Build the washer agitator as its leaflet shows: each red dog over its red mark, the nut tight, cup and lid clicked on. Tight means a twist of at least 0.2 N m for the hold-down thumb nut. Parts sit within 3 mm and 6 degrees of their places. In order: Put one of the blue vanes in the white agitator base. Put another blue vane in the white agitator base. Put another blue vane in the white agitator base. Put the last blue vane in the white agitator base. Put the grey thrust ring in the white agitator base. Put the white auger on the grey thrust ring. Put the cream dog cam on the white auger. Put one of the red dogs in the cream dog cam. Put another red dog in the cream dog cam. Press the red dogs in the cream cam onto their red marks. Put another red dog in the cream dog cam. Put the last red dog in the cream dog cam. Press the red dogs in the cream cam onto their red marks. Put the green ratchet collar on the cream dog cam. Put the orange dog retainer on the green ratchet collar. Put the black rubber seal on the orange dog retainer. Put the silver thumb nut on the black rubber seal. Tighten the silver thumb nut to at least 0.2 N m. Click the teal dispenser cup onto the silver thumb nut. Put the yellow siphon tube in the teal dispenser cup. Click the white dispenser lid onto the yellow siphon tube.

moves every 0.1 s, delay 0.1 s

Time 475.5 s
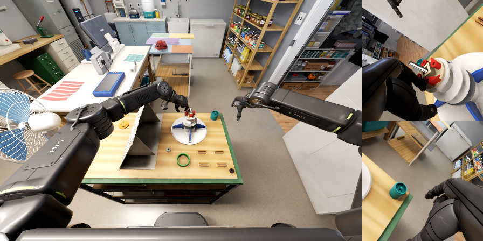C548 R570609361500600500500500600061t513489603i512589604m506537562r492534556l482532550e616556277 L502621376502598517401505484015t513480605i512441605m505463562r491466556l482467550e434569308 E500549

L500499497
hold
hold
hold
L499499497
L499499496
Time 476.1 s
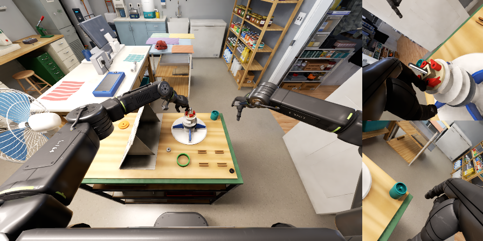C548 R570609361500600500500500600061t513489603i512589604m506537562r492534556l482532550e616556277 L502621376502598518402505484015t513480605i512441605m505463562r491466556l482467550e433569308 E500549

hold
L499499496
hold
hold
hold
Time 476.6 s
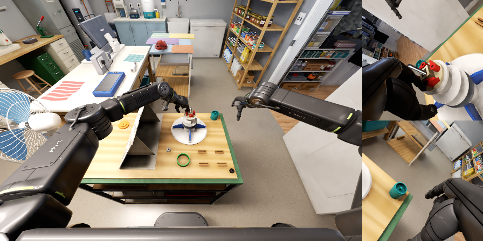C548 R570609361500600500500500600061t513489603i512589604m506537562r492534556l482532550e616556277 L502621375502598518401505484015t513480605i512441605m505463562r491466556l482467550e433569308 E500549

L499499497
hold
hold
hold
hold
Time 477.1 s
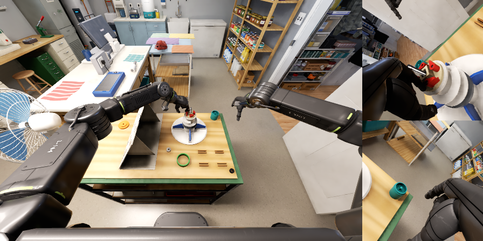C548 R570609361500600500500500600061t513489603i512589604m506537562r492534556l482532550e616556277 L502621375502598518401505484015t513480605i512441605m505463562r491466556l482467550e432569308 E500549

L499500497
hold
hold
L499499498
Li501500501
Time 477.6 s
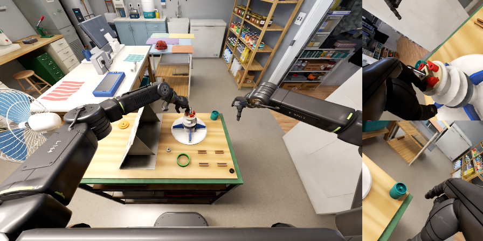C548 R570609361500600500500500600061t513489603i512589604m506537562r492534556l482532550e616556277 L502622374502598518402505484015t513480605i512441605m505463562r491466556l482467550e432569307 E500549

hold
hold
hold
hold
L497500499
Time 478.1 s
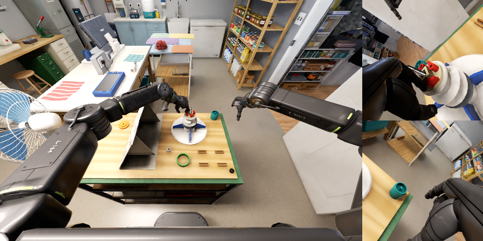C548 R570609361500600500500500600061t513489603i512589604m506537562r492534556l482532550e616556277 L502621374502598518402505484015t513480605i513442606m505463562r491466556l482467550e432569307 E500549

L495499500e500498500
L493499497501500500500e495497500
L491498493
L491498489
L494499485
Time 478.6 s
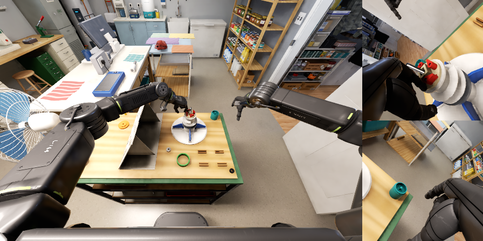C548 R570609361500600500500500600061t513489603i512589604m506537562r492534556l482532550e616556277 L500621373502598519402505484015t513480605i513441606m505463562r491466556l482467550e428567307 E500549

L498500485
L503500485
L504500489
L504500492
L503499496
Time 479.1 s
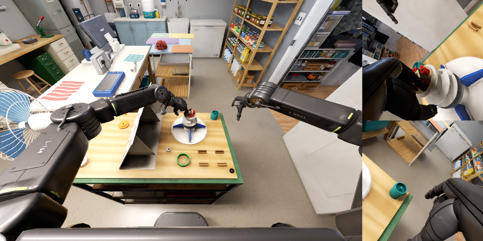C548 R570609361500600500500500600061t513489603i512589604m506537562r492534556l482532550e616556278 L500621369502598519402505484015t513480605i513441606m505463562r491466556l482467550e425567306 E500549

L503499497
hold
hold
hold
hold
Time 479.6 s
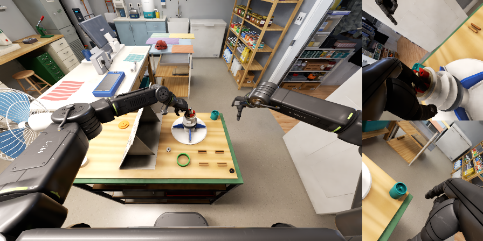C548 R570609361500600500500500600061t513489603i512589604m506537562r492534556l482532550e616556277 L501621368502598518401505484015t513480605i513441606m505463562r491466556l482467550e426567306 E500549

hold
L500499498
L501499498
L502499499
hold
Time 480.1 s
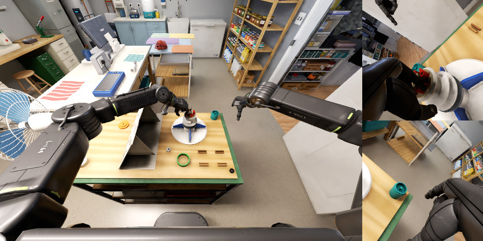C548 R570609361500600500500500600061t513489603i512589604m506537562r492534556l482532550e617556277 L502621368502598518401505484015t513480605i513441606m505463562r491466556l482467550e426567306 E500549

hold
hold
hold
hold
L500499498
hold
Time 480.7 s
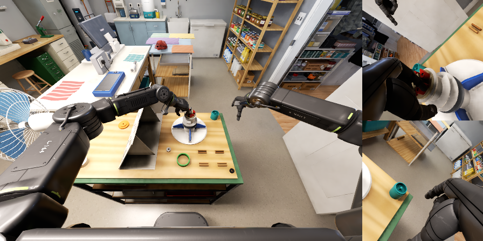C548 R570609361500600500500500600061t513489603i512589604m506537562r492534556l482532550e616556277 L502621368502598518401505484015t513480605i513441606m505463562r491466556l482467550e426567306 E500549

hold
hold
L497499498
L495499497499500500500
L496499494
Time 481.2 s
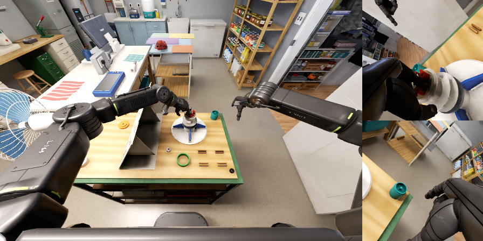C548 R570609361500600500500500600061t513489603i512589604m506537562r492534556l482532550e616556277 L502621368502598518401505484015t513480605i513441606m505463562r491466556l482467550e426567306 E500549

L499500490
L504500490
L508500492
L509500495
L507500498
